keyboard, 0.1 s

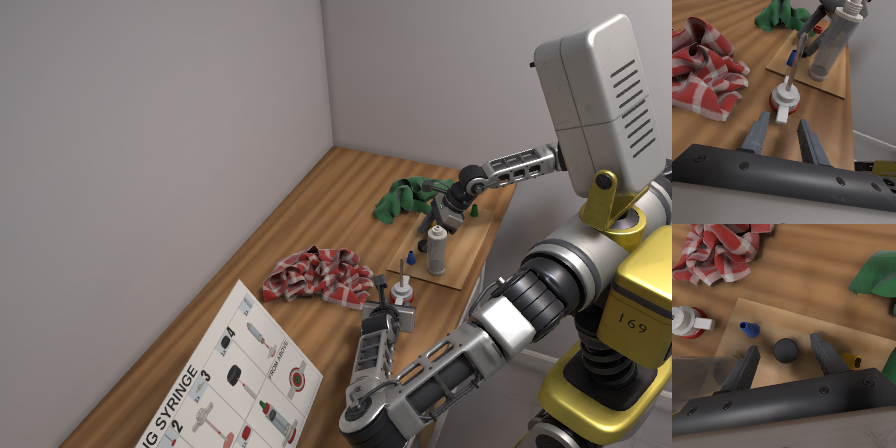R 162 994 1175, -56 83 -4, -6 1 100, 71. L 66 987 930, 22 53 82, 96 0 -26, 40. Base. Camera 1036, -5 62 78, 100 8 0

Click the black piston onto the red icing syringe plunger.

R> f4 L> d2 f6 w7
